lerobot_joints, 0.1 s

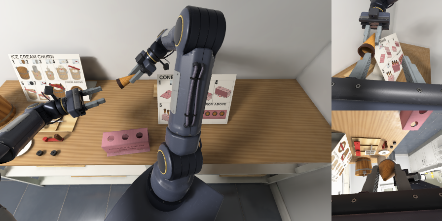R joints 36 17 -11 91 40 77 64, 438 -395 1122, 42 66 -62, -82 57 6, 29. L joints -19 73 11 56 62 80 63, 467 -239 1130, -50 -87 0, -87 50 0, 59. Torso joints 590. Base. Head -55 55. Camera 15 -61 1593, 33 -47 -82, -82 -57 0
{"right_j1.pos": 36.1, "right_j2.pos": 16.9, "right_j3.pos": -10.8, "right_j4.pos": 90.7, "right_j5.pos": 40.3, "right_j6.pos": 76.8, "right_j7.pos": 64.2, "right_grip.pos": 26, "left_j1.pos": -18.6, "left_j2.pos": 72.9, "left_j3.pos": 11.3, "left_j4.pos": 56.5, "left_j5.pos": 62.1, "left_j6.pos": 80.3, "left_j7.pos": 63.0, "left_grip.pos": 54, "t1.pos": 589.8, "forward.pos": 0.0, "left.pos": 0.0, "turn_left.pos": 0.0, "pan.pos": -55.0, "tilt.pos": 54.6}

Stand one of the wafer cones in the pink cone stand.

{"right_j1.pos": 38.1, "right_j2.pos": 15.2, "right_j3.pos": -7.6, "right_j4.pos": 101.3, "right_j5.pos": 50.4, "right_j6.pos": 77.3, "right_j7.pos": 52.8, "right_grip.pos": 26, "left_j1.pos": -18.6, "left_j2.pos": 72.9, "left_j3.pos": 11.3, "left_j4.pos": 56.5, "left_j5.pos": 62.2, "left_j6.pos": 80.3, "left_j7.pos": 62.9, "left_grip.pos": 54, "t1.pos": 589.8, "forward.pos": 0.0, "left.pos": -0.1, "turn_left.pos": 0.0, "pan.pos": -54.9, "tilt.pos": 54.7}
